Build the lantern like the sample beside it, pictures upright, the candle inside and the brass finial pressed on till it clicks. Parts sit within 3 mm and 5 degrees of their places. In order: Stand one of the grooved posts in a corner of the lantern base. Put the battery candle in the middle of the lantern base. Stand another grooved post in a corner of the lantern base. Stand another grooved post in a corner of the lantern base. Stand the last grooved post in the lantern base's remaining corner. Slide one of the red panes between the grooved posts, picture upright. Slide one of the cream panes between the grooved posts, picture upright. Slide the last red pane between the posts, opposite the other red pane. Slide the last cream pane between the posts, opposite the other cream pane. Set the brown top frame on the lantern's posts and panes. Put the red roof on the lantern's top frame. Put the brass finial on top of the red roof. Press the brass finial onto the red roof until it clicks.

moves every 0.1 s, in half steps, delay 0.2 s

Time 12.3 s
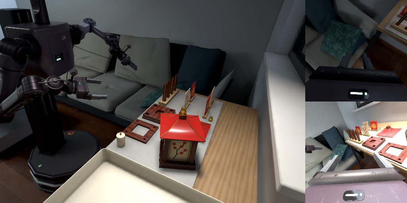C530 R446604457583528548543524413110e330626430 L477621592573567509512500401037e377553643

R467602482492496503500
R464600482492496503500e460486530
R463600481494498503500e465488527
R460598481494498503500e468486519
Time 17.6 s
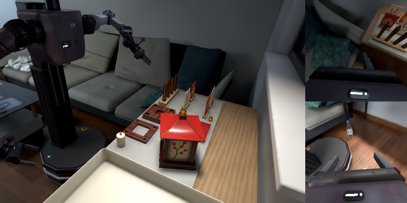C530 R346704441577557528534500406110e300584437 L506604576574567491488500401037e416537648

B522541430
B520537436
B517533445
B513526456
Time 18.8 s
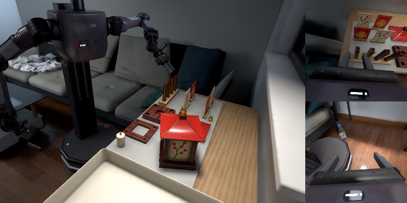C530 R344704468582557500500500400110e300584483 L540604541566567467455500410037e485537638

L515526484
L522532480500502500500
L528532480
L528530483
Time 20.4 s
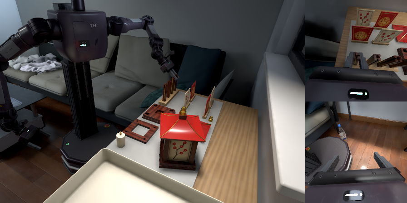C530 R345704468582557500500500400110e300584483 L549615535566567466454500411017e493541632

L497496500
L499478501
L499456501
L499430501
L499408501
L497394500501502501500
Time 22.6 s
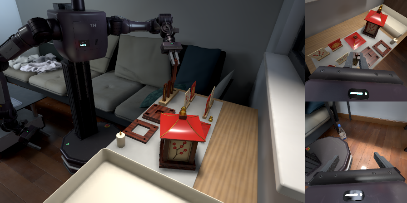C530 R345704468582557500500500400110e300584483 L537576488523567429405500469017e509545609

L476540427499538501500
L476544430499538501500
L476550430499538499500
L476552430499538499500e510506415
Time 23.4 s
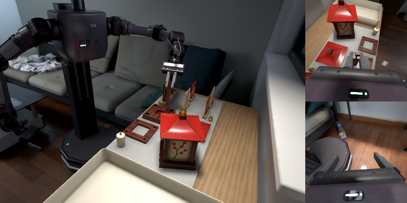C530 R345704468582557500500500400110e300584483 L527596456480567428404499527017e516551577

L490522473500516500500
L496508490500508500500
hold
hold
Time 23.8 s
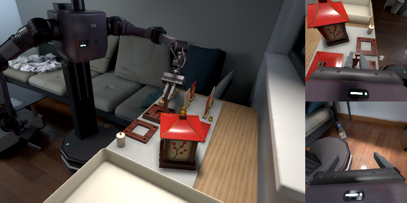C530 R345704468582557500500500400110e300584483 L523605445466567434411500545017e513551560

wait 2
L500500503
hold
L500500503
hold
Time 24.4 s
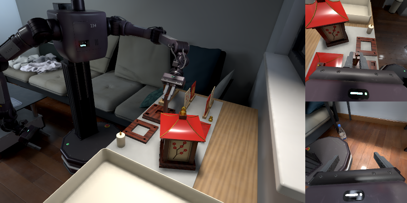C530 R345704468582557500500500400110e300584483 L523605445466567434411500546017e513551559

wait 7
L499500499
L497502494501500499500
L496504493
L497506497
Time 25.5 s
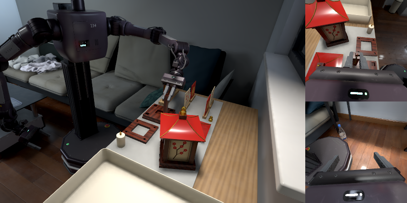C530 R345704468582557500500500400110e300584483 L523606444466567434411500546017e513551559

L499512501
L500514503
L499510501
hold
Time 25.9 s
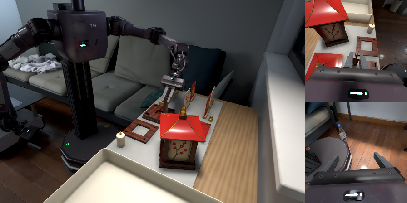C530 R345704468582557500500500400110e300584483 L522608443466567434411500546017e513552557

hold
hold
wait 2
L501496504
L501494504
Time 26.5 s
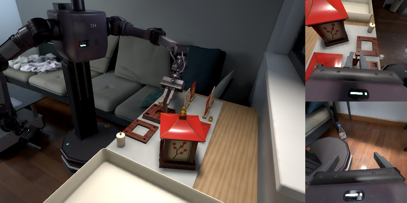C530 R345704468582557500500500400110e300584483 L522609443466567434411500546017e512552557

hold
hold
hold
L500508506
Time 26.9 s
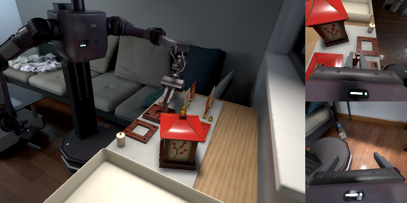C530 R345704468582557500500500400110e300584483 L522609443466567434411500546017e512552557

L500516506500500500515
L501514504
hold
hold
L497498503
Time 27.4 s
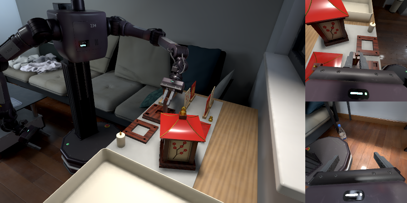C530 R345704468582557500500500400110e300584483 L523611443466567434411500546017e512553557

hold
L500496506
L506486514
L512472522500500500524
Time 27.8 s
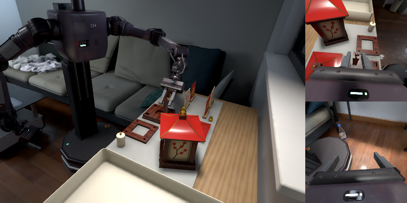C530 R345704468582557500500500400110e300584483 L522611443466567434411500546032e512553557

L509454522
L503444517
L490446502499496501500
L474458486499494501500
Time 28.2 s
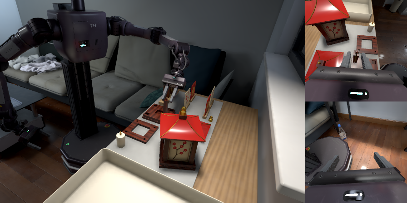C530 R345704468582557500500500400110e300584483 L524606446466567434411500546037e514551560

L454484470499490501500
L438508460497486500500
L428528453497484500500
L426534450496484501500
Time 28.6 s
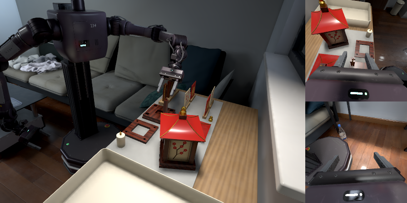C530 R345704468582557500500500400110e300584483 L519597443469567432409500542056e514549562

L424538449496484501500
L424540449496482501500
L426540450496482501500
L424540452497484500500
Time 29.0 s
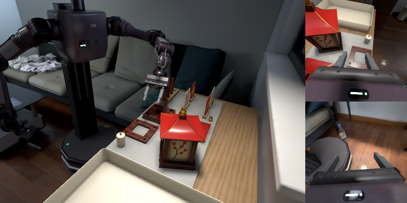C530 R345704468582557500500500400110e300584483 L503605432477565428405500531056e512557558

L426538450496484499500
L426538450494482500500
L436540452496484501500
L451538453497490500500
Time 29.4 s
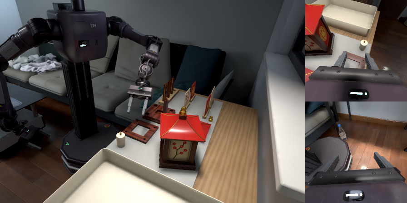C530 R345704468582557500500500400110e300584483 L486614421486563424402500518056e507565549

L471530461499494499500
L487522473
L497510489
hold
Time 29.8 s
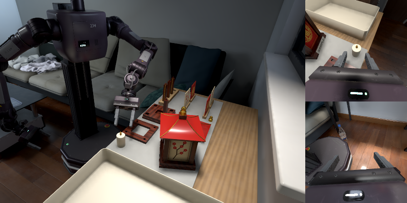C530 R345704468582557500500500400110e300584483 L475622410493562422400500509056e499571539

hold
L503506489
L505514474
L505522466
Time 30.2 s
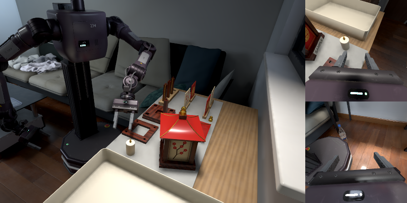C530 R345704468582557500500500400110e300583483 L475624408493561421400500509056e497571537

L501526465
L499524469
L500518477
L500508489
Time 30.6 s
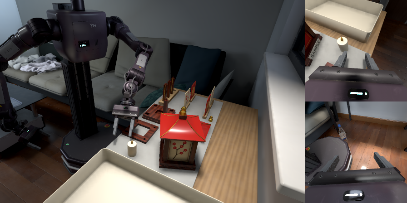C530 R345704468582557500500500400110e300584483 L476629401493562422400500509056e491572530

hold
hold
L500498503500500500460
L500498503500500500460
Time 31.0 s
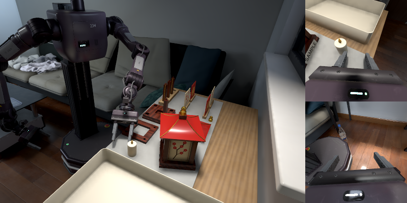C530 R345704468582557500500500400110e300583483 L475631397493561421400500509056e487572526

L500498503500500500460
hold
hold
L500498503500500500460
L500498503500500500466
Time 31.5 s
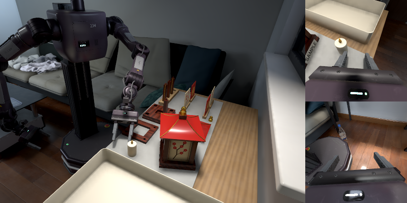C530 R345704468582557500500500400110e300583483 L475631397493562422400500509048e487572526

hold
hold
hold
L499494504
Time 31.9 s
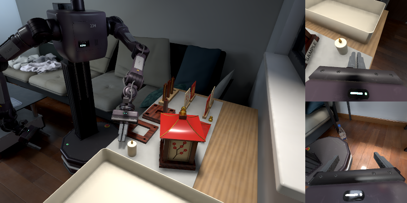C530 R345704468582557500500500400110e300584483 L476631397493562422400500509000e487572526

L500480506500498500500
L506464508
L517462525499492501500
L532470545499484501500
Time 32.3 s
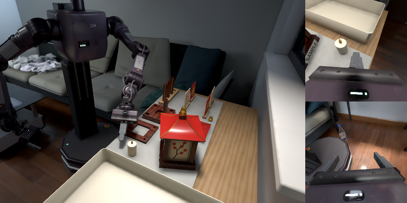C530 R345704468582557500500500400110e300584483 L476630398493562422400500509000e488571527

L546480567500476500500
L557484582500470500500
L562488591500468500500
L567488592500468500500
